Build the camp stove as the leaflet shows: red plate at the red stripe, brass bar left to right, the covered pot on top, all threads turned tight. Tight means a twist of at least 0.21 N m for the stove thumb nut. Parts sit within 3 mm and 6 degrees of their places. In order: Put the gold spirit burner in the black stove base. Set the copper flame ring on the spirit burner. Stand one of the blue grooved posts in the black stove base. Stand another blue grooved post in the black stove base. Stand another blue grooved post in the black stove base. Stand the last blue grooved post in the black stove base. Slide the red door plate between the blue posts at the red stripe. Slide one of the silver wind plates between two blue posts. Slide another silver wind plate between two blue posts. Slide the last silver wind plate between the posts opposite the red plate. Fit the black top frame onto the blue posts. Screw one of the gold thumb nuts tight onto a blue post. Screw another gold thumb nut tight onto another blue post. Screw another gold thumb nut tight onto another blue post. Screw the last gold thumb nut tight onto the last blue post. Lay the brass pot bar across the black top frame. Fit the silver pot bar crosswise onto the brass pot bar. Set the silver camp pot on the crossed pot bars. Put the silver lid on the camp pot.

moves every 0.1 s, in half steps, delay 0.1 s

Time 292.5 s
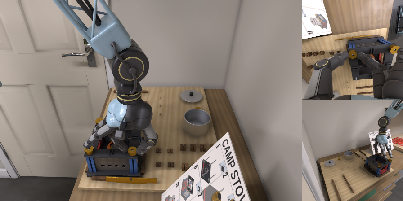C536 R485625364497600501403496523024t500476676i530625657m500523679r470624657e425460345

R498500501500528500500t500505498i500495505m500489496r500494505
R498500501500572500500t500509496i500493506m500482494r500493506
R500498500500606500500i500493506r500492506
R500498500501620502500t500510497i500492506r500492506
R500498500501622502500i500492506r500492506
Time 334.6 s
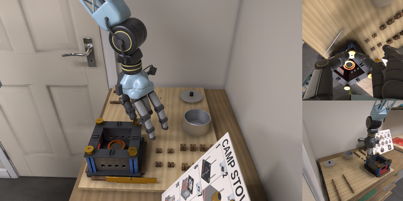C536 R487624397502600498566497425013t500478675i530595676m500515676r470596676e410469420

R500506500500600500500t500502500i500510495m500497500r500509495
R500506500500600500500i500507496r500507496
R497506500498598501500i500504497e491546557
R496506501501598502500t500502500m500496499
R497508502501596502500t500503499i500499500m500495498r500499500e493546550
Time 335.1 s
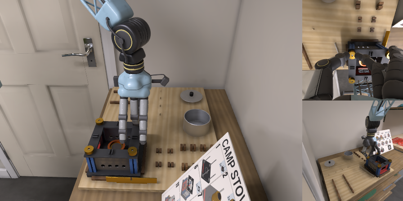C536 R487624396499600496482496402012t500480675i530609669m500516677r470609669e407478435

R497508502501596502500t500503499i500497502m500493497r500497501
R495506504500594500500t500503499i500496503m500491497r500496502
R498506504500580500500i500497502m500492497
R498506504501546502500t500497500i500505497m500498499r500506497
Rt500490502i500515490m500507501r500512492
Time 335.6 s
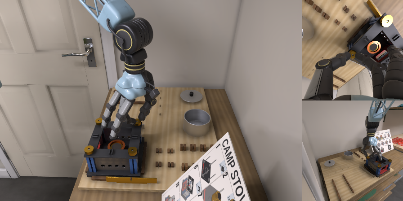C536 R487624396497600497416496446011t500483674i530606671m500517677r470606670e405488445

R498504501t500487502i500516489m500510501r500515489
R497504500500482500500i500511491m500511502r500513490
R496504498500448500500i500506495m500509502e502484486
R499502498500418500500m500503501
R499500498500406500500
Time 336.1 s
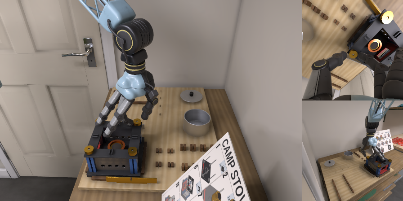C536 R487625397497600498416496445032t500471676i530622659m500527678r470623658e406487444

R499500498498404501500
R499500498498404501500e507464460
R500500500498402501500
R499500498500400500500e509462453
R499498498500400500500
